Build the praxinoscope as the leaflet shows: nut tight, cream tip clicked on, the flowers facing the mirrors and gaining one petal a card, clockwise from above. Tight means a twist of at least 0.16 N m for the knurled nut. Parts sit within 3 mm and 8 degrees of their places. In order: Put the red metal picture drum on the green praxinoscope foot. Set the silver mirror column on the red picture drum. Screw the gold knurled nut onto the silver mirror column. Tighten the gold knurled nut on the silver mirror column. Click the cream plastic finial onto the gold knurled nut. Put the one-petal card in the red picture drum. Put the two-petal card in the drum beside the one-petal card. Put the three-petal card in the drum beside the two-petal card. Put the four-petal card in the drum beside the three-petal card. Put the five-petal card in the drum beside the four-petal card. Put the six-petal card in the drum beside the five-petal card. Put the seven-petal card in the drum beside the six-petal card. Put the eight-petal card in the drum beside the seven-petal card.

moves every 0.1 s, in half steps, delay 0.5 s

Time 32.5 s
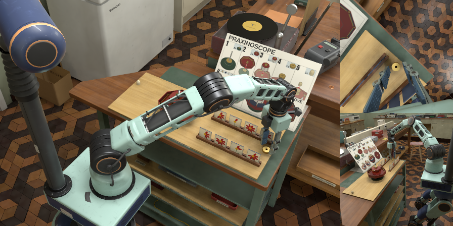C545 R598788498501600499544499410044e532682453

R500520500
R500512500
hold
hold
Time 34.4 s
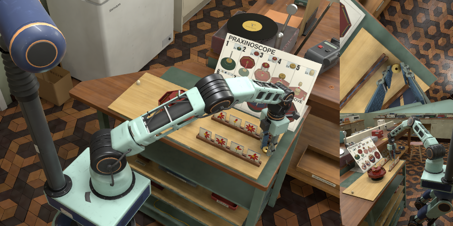C545 R598793498501600499544499410028e533683453

R429452542500490500500
R419454548499488502500
R419456548499488502500
R418458549499488502500
R419458548499488502500
R418460549501488503500
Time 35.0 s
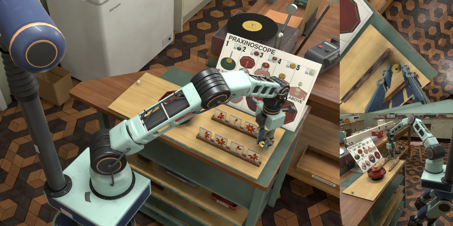C545 R592787501501600500546499411028e529677453

R416460548501488503500
R415460550499488502500
R415462550500488500500
R418464549500488500500
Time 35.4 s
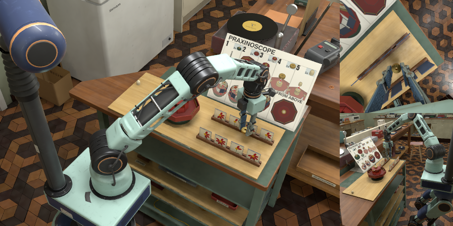C545 R576779511502600500553499415028e519666456

R416464548499488502500
R415464550499488502500
R415466550499488502500
R415466550500488500500
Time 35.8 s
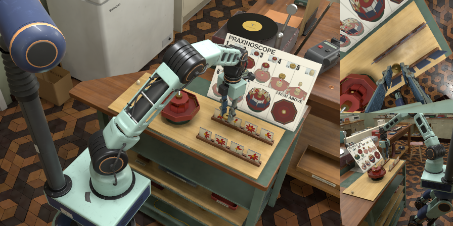C545 R556769522501600499562499421028e510658458

R415470550500488500500
R415474550500488500500
R421480549499488502500
R443498534499492502500
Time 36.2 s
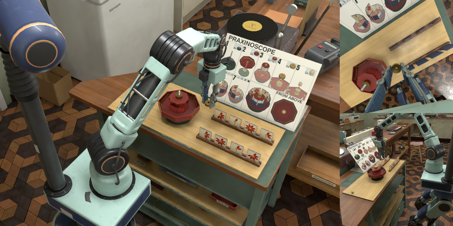C545 R538761533501600499568499427028e502654462

R471516518
R490516506502498501500
R496508502
hold
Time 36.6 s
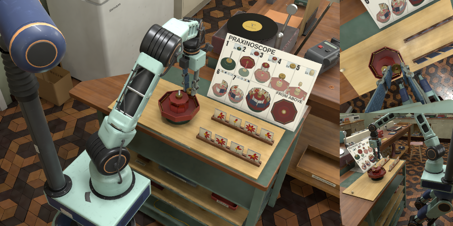C545 R521755542502600499574498433028e495651466

hold
hold
R500502500
R499506502502500501500
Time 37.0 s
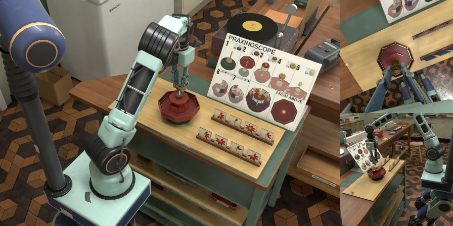C545 R511756548501600499577498437028e494652469

R500512500
R500512500
R500508500
hold
hold
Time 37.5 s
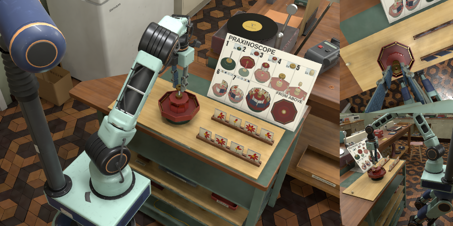C545 R511756549501600499578498437028e494652469

hold
R500508500
R500516500
R500520500
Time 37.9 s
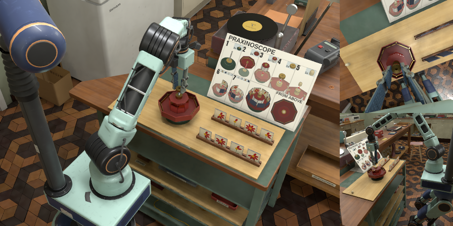C545 R511758549501600500578499437028e495653470

R500520500500508500500
R500512500500544500500
R500504500500582500500
R500502500500600500500
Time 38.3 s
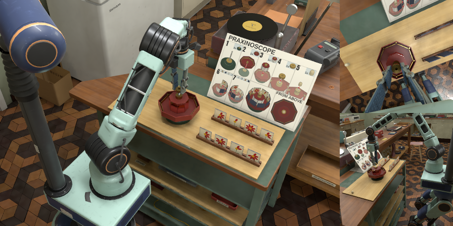C545 R511759549501600500578499437028e495653470

R500502500500604500500
R499502502500604500500
R499502502500602500500
R499502502500604500500
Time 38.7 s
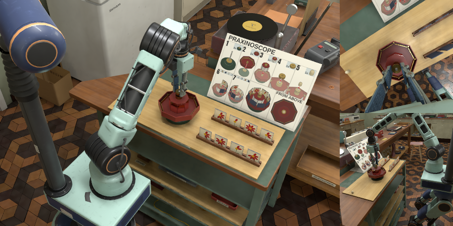C545 R511762549501600500568499427028e495654471

R501502503500604500500
R501502503500606500500
R501502503500604500500
R501502503501602498500
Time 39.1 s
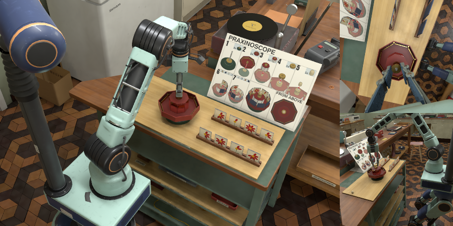C545 R511762549500600499489499401028e490652474

R501502503501606498500
R501502503500606500500
R501502503501604498500
R501502503501604498500
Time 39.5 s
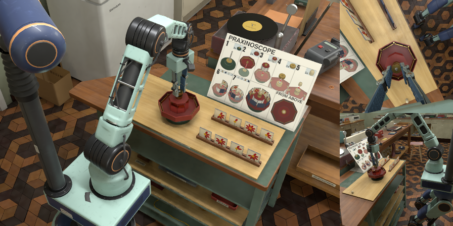C545 R511763549500600499422499437028e485652476

R501502503503604499500
R501502503501604498500
R501502503500604500500
R501502503500604500500
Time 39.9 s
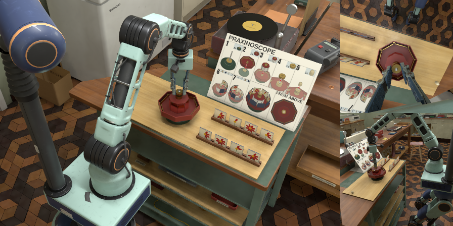C545 R511763548500600499400500500028e481651478

R501502503501604498500
R501502503501604498500
R501502503500602500500
R501502503502604501500
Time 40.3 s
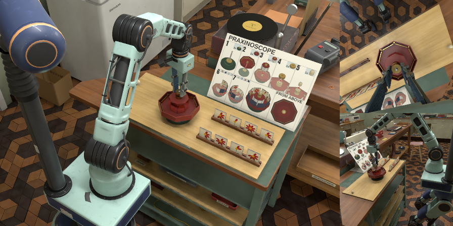C545 R511763548500600500437500577028e476651480

R501502503501604498500
R501502503501604498500
R499502502501604498500
R499502502501606498500
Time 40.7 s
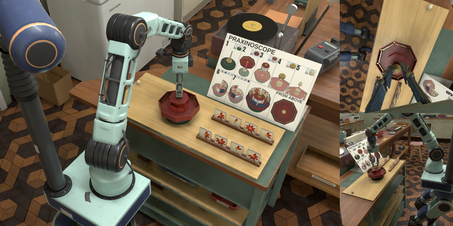C545 R511763548500600500500500600028e472651482

R499502502501596498500
R499502502501560498500
hold
hold
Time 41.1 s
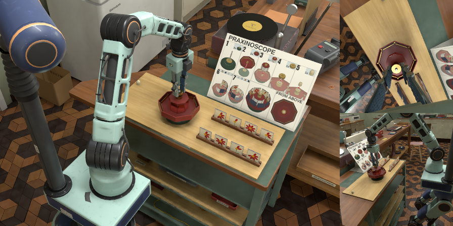C545 R511763548501600500577500564028e467652484

hold
R499502502500500500510
R499502502500494500500
R500502500501456498500
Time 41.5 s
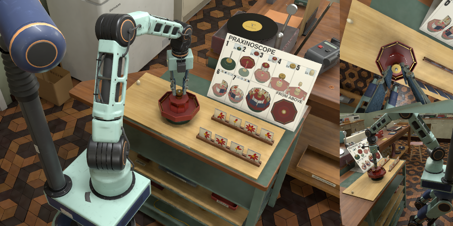C545 R511763548501600500599499513028e463653487

R501500498501416498500
R503498499500396500500
R503500499500394500500
R503500499500394500500
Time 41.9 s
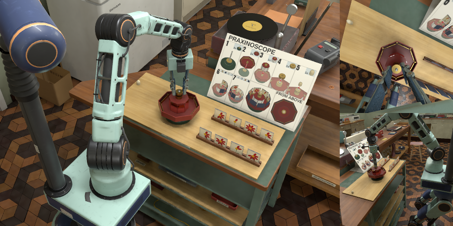C545 R511763549500600499599500513034e463653487

R501498498500394500500
R500498500500394500500
R500500500500394500500
R500500500498394499500
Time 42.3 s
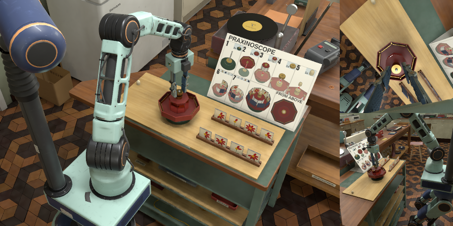C545 R511763549501600500573499568038e466652485

R500500500498394499500
R500500500499394502500
R500500500499394502500
R500500500500394500500
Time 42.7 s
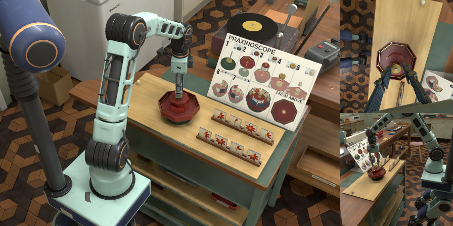C545 R511763549501600501502499600038e471651482

R498500499500394500500
R501500498500394500500
R500500500500394500500
R500500500500394500500
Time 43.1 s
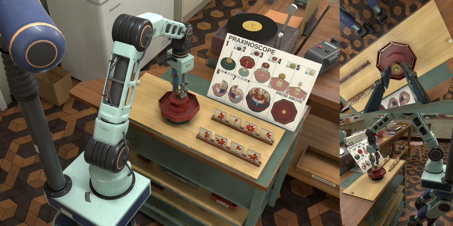C545 R511763549500600500430500572038e476651480

R500500500500394500500
R500500500500394500500
R500500500498394499500
R500498500498394499500
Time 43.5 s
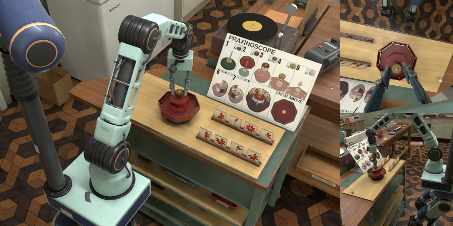C545 R511763548500600500400500499038e480651478

R500500500500394500500
R501500498500394500500
R500500500500394500500
R500500500499394502500
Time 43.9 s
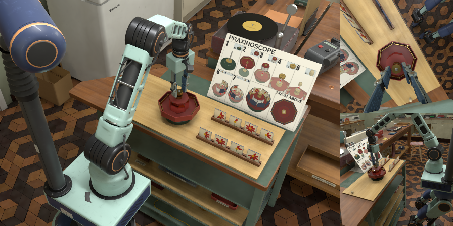C545 R511763548500600500431500428038e485651476

R500500500499402502461
R500500500500438500500
R500500500500484500500
R500500500500542500500
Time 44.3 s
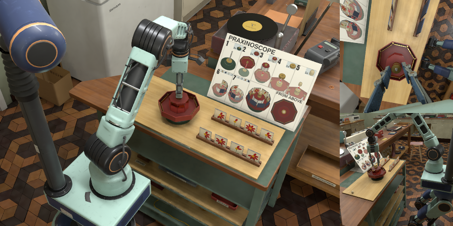C545 R511762548501600499503499400038e489652474

R501500498500588500500
R501500498500606500500
R500500500500610500500
R500500500500612500500
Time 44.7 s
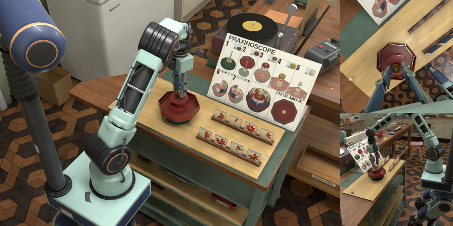C545 R511762549501600499556499417033e494653472

R500500500501610498500
R500500500501610498500
R500500500500612500500
R500500500500610500500
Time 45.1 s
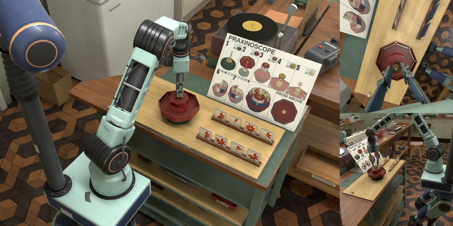C545 R511762549500600499497499400028e491652473

R500500500500608500500
R501500503500610500500
R501500503500612500500
R501500503500610500500
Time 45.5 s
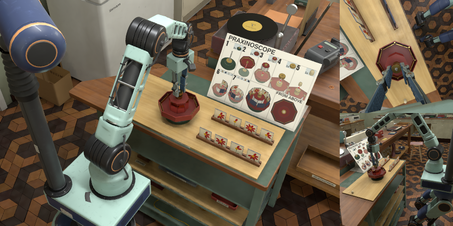C545 R511762548500600500431500427028e485651475

R502500501501610498500
R502500501501612498500
R502500501500612500500
R502500501500612500500
